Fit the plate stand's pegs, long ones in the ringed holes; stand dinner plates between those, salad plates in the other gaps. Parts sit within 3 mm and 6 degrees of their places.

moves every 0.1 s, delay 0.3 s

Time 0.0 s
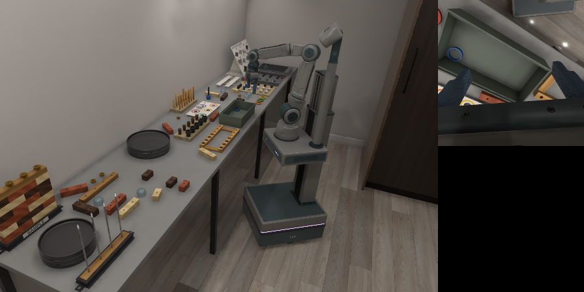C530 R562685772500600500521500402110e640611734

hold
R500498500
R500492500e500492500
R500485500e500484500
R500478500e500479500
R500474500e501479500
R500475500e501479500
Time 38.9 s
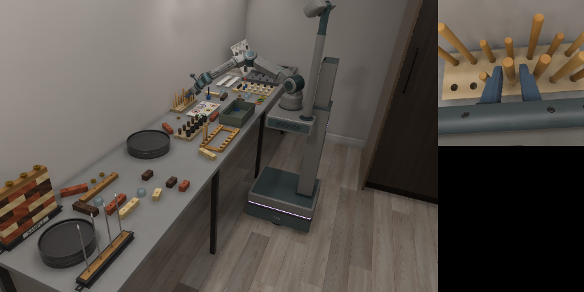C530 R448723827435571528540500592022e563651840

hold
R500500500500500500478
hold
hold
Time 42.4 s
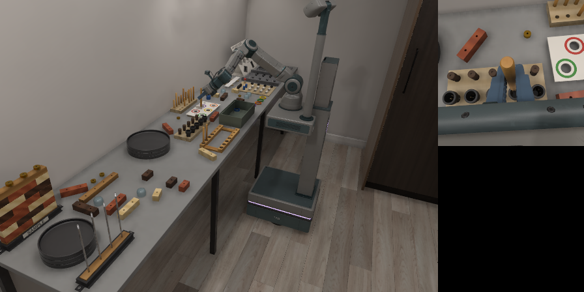C530 R479689736435571529540500592011e554622793

R519509449e495512458
R518519453e494516459
R513533465e492522467
R509545478e491526476
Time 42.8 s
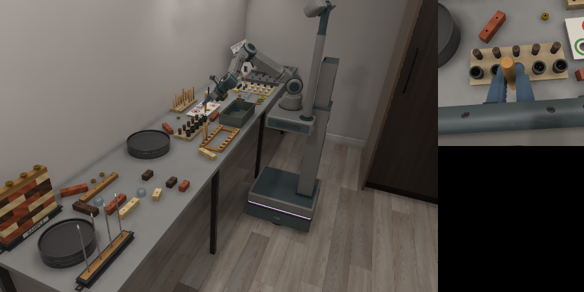C530 R487689713435571529540500591011e551626775

R504547489499500500500e491526485
R501543496e491524491
R500535500e493519495
R500528501e495515496
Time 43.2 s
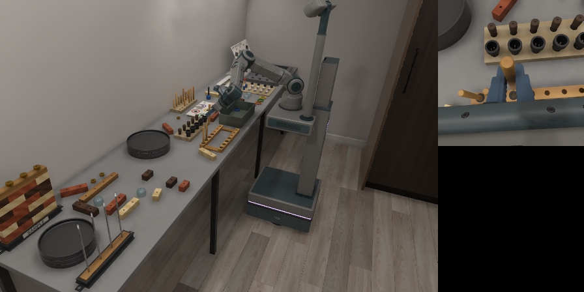C530 R492705700435571529540500591011e547636764

R501515500e497509498
R501505500
hold
hold
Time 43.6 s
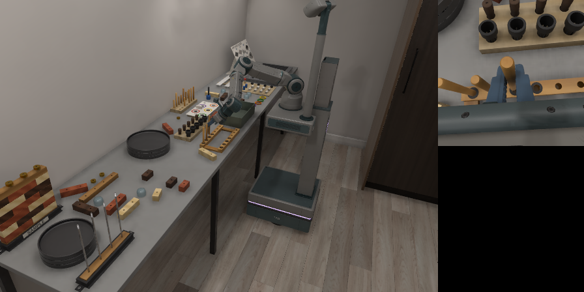C530 R492719699435571528541500591011e545643762

hold
R500501502
R501503503
R501505502
R501506501
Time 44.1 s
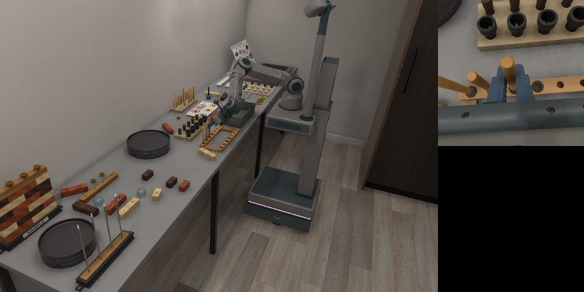C530 R492719699435571528540500591011e545643762

R500506500
R500506500
R500505500
R500506500
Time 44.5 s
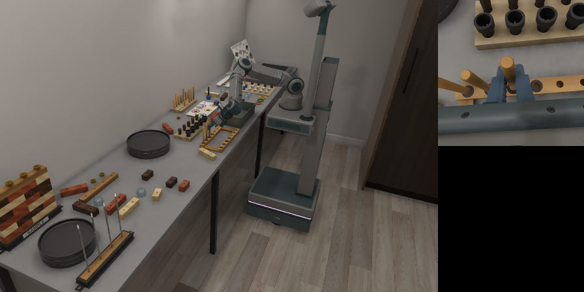C530 R492721700435571528540500591011e544644762

R500506500
R500506500
R500505500
R500505500
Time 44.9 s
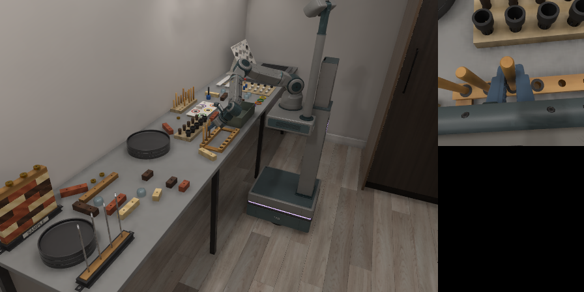C530 R492724700435571528540500591011e544645762

R500506501
hold
R500500500
hold
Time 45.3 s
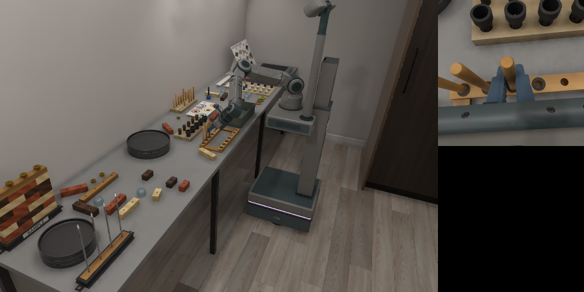C530 R492726700435571528540500591011e544646761

hold
hold
hold
hold
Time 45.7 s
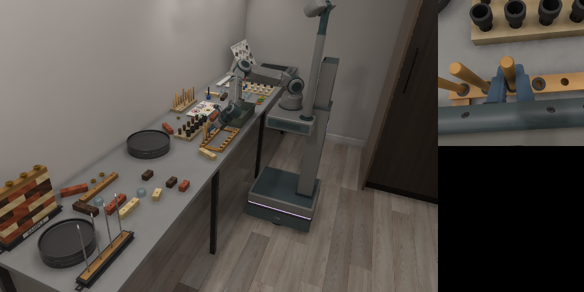C530 R492726700435571528540500591011e544646761

R500500501500500500511
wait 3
R501499500
R504489498
R508476497
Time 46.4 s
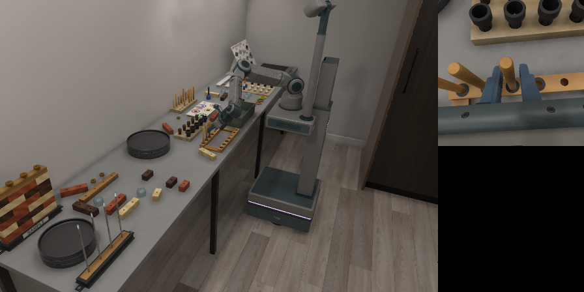C530 R492726700435571528540500591022e544646761

R512462496e508476503
R514454497e509474505
R509456508e509473514
R500464524e507474526
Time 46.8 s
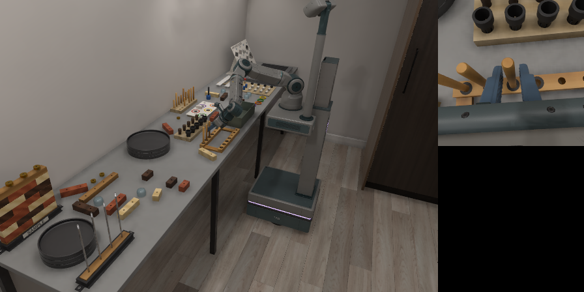C530 R494720699435571528540500591022e546640762

R489478539e504480536
R482492546e502487540
R479500549e502492540
R478501550e504493540
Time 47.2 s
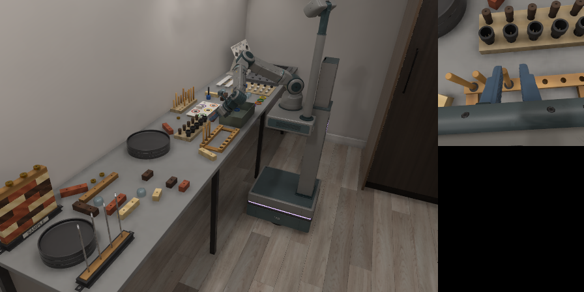C530 R496703705435571528540500592022e549629772

R479501550e505494539
R479501550e506496538
R478501549e507496537
R478501549e508497535
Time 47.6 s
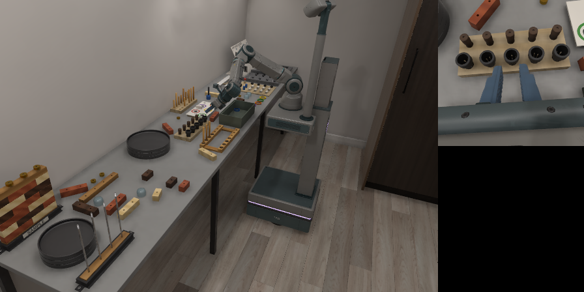C530 R488702726435571528540500591022e551626789

R479501549e509498534
R479501549e510500532
R479501549e510501531
R478500550e510502529
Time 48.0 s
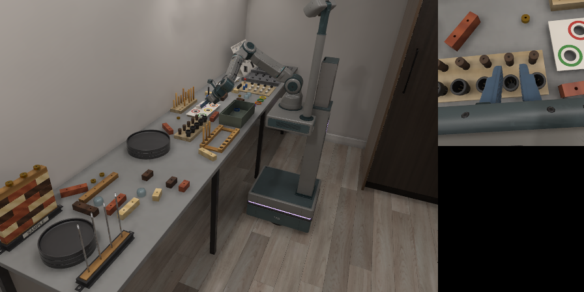C530 R480703747435571528540500591022e555625804

R478501550e510502528
R478501549e509504526
R479501549e509505524
R479501549e509506523
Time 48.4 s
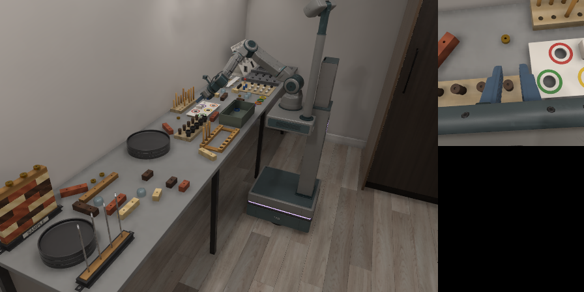C530 R471703768436571528540500591022e560626816

R479501550e508507522
R478500549e507508520
R479500549e506509518
R480501547e505510516
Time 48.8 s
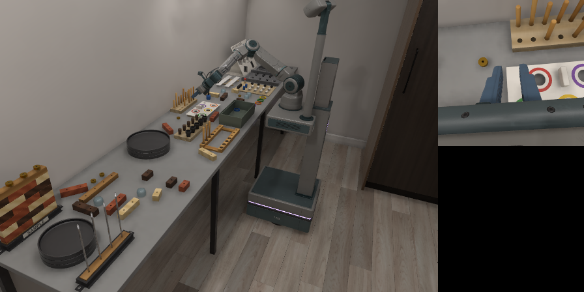C530 R463704789436571528540500591022e564628826

R483501540e503510513
R487500530e502508509
R492500517
hold
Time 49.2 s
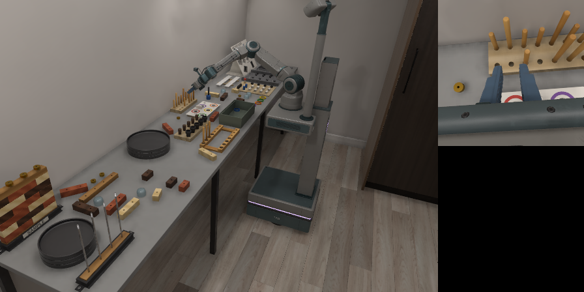C530 R455704810436571528540500591022e566632832

hold
hold
hold
hold
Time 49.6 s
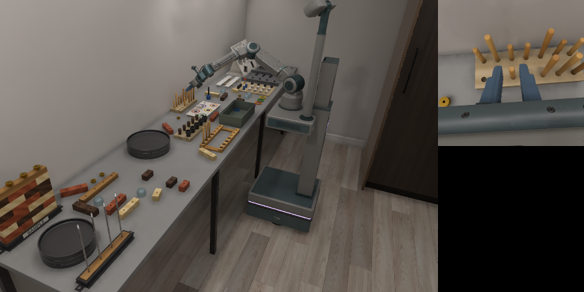C530 R452704816435571528540500591022e566634834

hold
R500500499
hold
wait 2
R495514502
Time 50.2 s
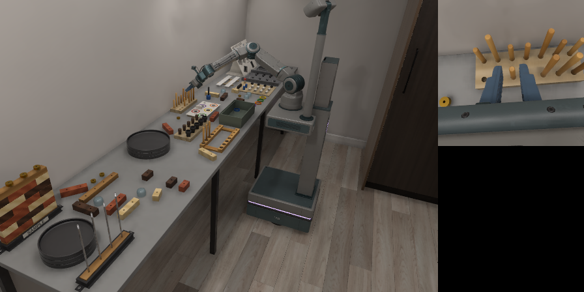C530 R452704816435571528540500591022e566634833

R489529505
R484540506e484530498
R484541506e484533498
R487536506e487528497
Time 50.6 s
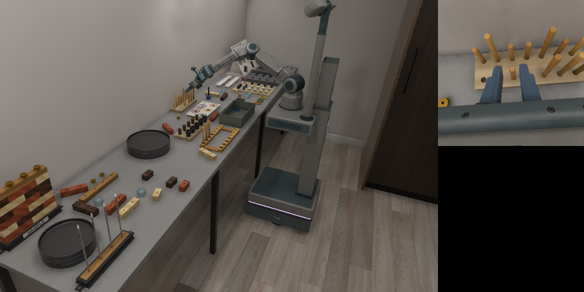C530 R450710817435571528540500591022e564637833

R490526504e491520497
R495514502e495511498
Re498504499
hold
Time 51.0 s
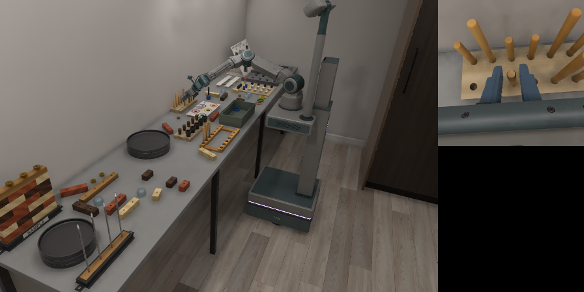C530 R444725819436571528540500591022e558649832

R501499500500500500478
hold
hold
hold
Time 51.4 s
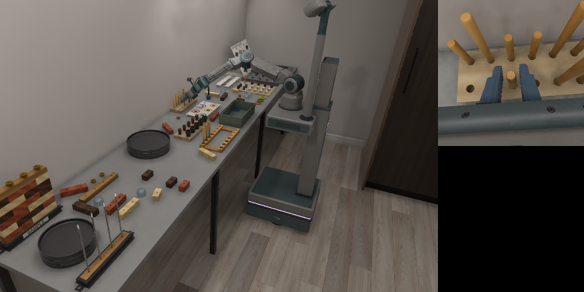C530 R444726819435571528540500591012e558650832

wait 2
R500484500
R500468500
R500452500e509476500
R501447499e510475500
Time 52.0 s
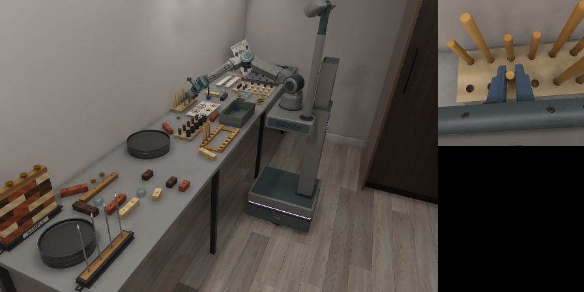C530 R444726819435571528540500591011e558648832

R504445495e511471497
R508447487e512470494
R516457474e511471492
R523470462e510472490
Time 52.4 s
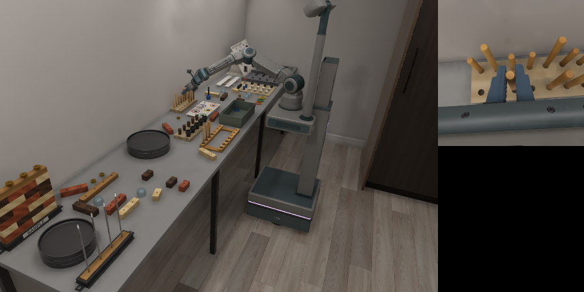C530 R444706819435571528540500591011e562637831

R527484455e507476488
R529495452e504481486
R529500451e502484484
R530501451e500486482
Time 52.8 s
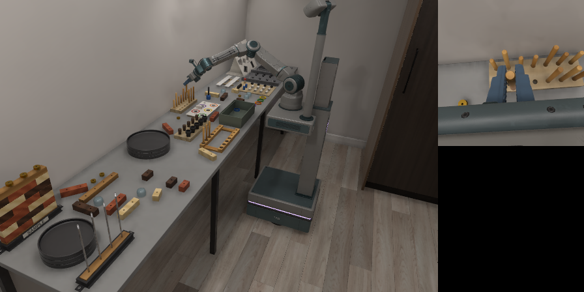C530 R451689807435570528540500591011e566626827

R530500450e498487481
R529500451e497489479
R529501451e496490478
R530501451e495492476
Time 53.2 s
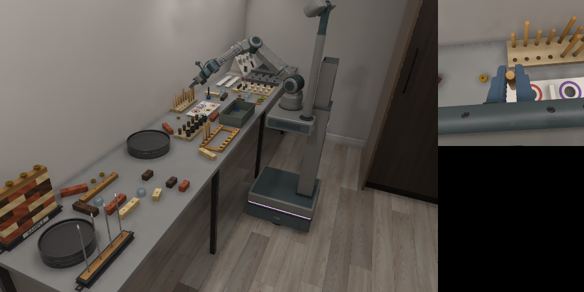C530 R463689785435571528540500591011e566619820

R530500451e495493475
R530500451e494495473
R530500451501500500500e493496471
R530500451e493497469
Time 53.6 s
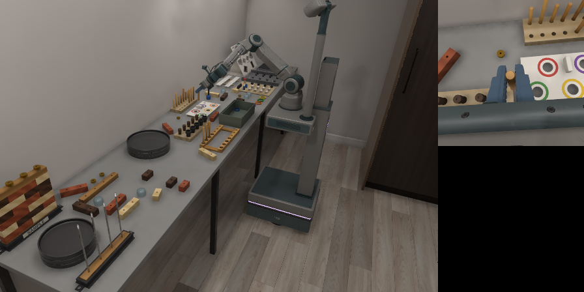C530 R475689764435571528540500591011e564615810

R530501450e493499468
R529502451e493501467
R528508453e491505465
R526517456e488510465
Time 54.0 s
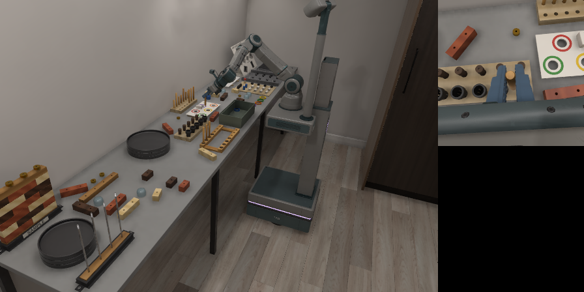C530 R487689743435570529540500591011e561614797

R520533466e484518469
R514545477e482525475
R507548489e483527484
R502544496e486524490
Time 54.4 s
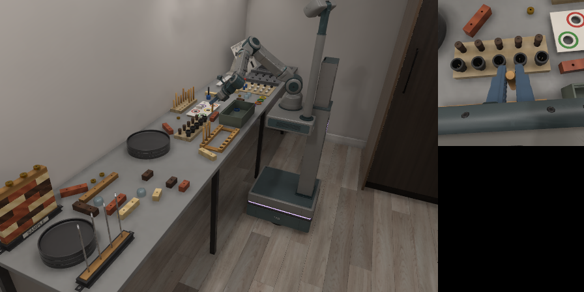C530 R498694723435570529540500591011e556618783

R500536500499499500500e489521494
R500528501e492516495
R501516501e495510498
hold
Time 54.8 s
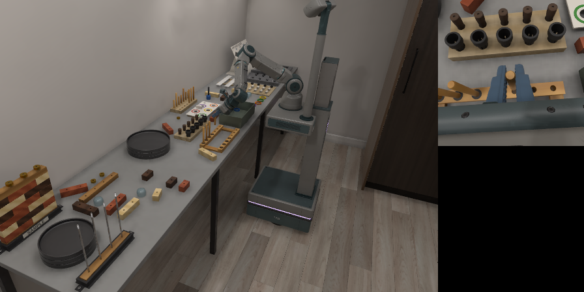C530 R500713719435571529541499591011e549629777

R500500500
hold
hold
hold
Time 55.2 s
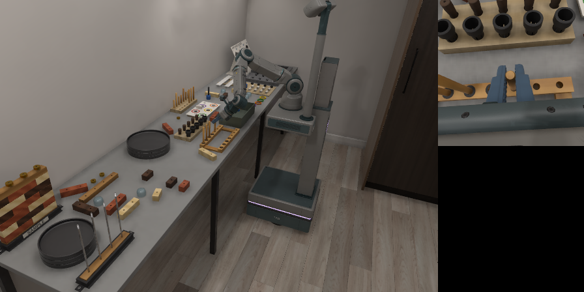C530 R501719719435571528540500592011e548632777

hold
R501502500
R501504500
R501505500
R500505500
R500506500
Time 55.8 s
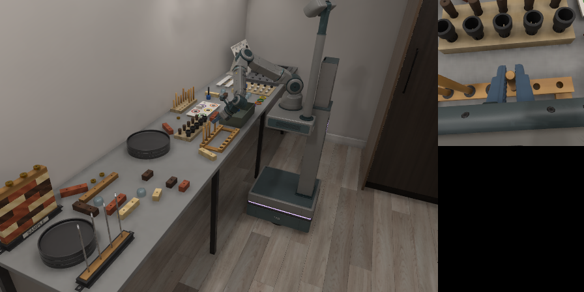C530 R501720719435571528540500592011e548632777

R500506500
R500506500
R500506501
R500506501
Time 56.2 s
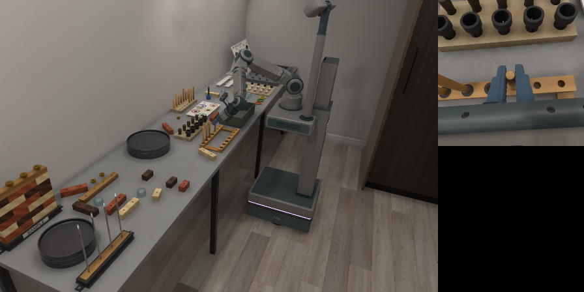C530 R501722719435571528540500592011e547633776

R500506500
R500506500
R500505500
R500503500
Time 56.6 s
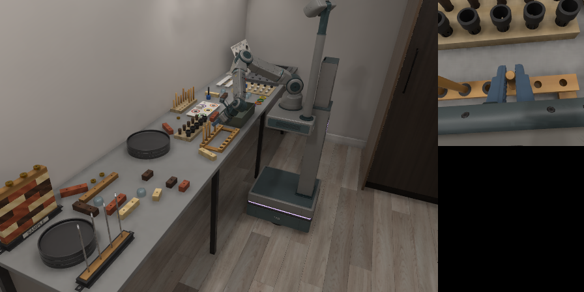C530 R501725719435571528540500592011e546635775

hold
R500500500
hold
hold
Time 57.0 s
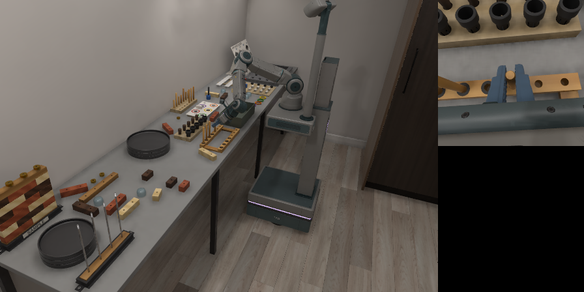C530 R501726719435570528540500592011e546635775

hold
hold
hold
R500500500500500500511
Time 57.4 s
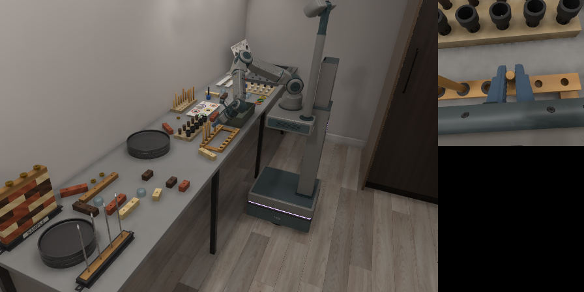C530 R501726719435571528540500592011e546635775

hold
hold
hold
hold
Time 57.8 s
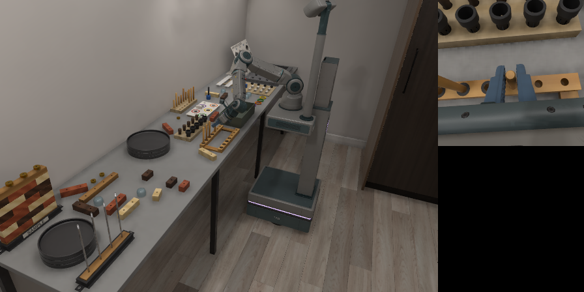C530 R501726719435571528540500592022e546635775

R503491499
R508478497
R513464496
R515454496e515471505
